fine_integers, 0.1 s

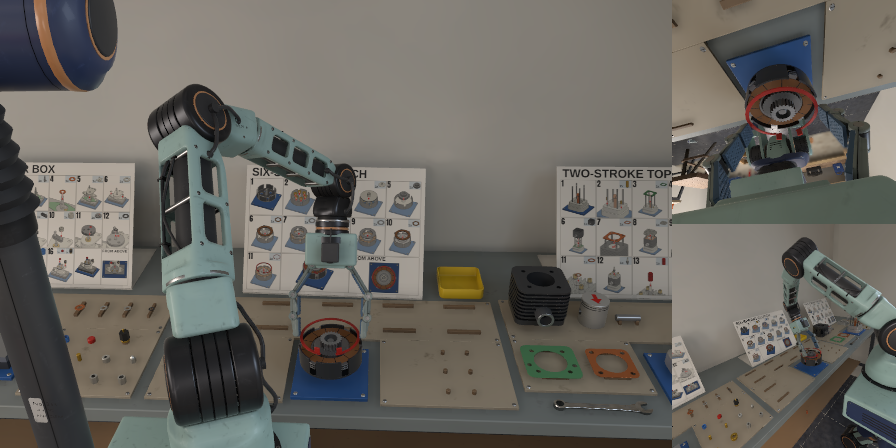R 396 -109 101, -50 0 -87, 1 -100 -1, 111. Base. Camera -544 -196 824, 88 7 -47, 7 -100 -2
39620,-10918,10142,-30293,-177,8147,11065,0,0,0

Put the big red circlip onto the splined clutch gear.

39620,-10918,9242,-30339,-175,8129,9946,1,2,-1
